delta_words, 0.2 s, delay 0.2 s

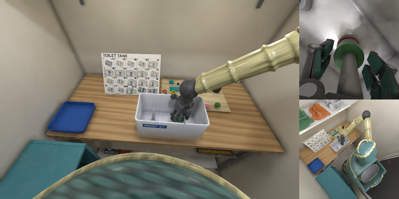R 173 606 387, 0 100 0, 91 -1 41, 68. Base. Camera 703, 0 75 66, 100 0 0

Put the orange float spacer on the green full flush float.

R up 78 away 1 open 1 B500500500
